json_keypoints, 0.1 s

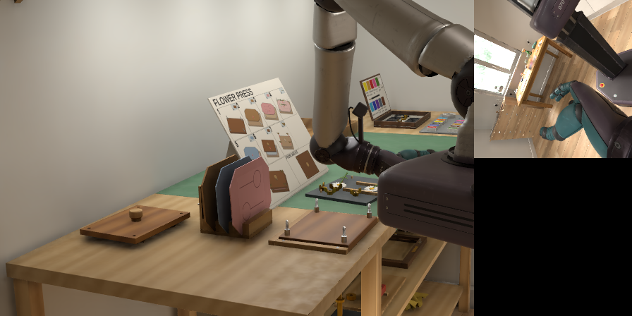R 294 -236 156, -44 -90 -5, -82 42 -39, 66, tips 15 6 125, 24 85 126, 6 88 125, -10 40 66, -22 39 60. Base. Camera -525 971 505, 75 -62 -22, -64 -77 -4
{"arm": {"points": [347.6, -128.9, 161.4, 329.6, -254.6, 172.7, 259.4, -218.1, 139.2], "thumb": [15.1, 5.8, 124.5], "index": [23.6, 85.1, 125.6], "middle": [6.0, 88.2, 125.4], "ring": [-10.0, 39.8, 65.9], "little": [-21.8, 39.1, 59.7]}, "base": [0.0, 0.0, 0.000]}

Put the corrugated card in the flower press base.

{"arm": {"points": [378.2, -93.2, 171.8, 327.7, -206.7, 165.9, 288.2, -168.5, 130.6], "thumb": [15.1, 17.2, 124.5], "index": [23.6, 73.2, 125.6], "middle": [6.0, 76.4, 125.4], "ring": [-10.2, 39.8, 66.4], "little": [-21.5, 39.1, 59.7]}}
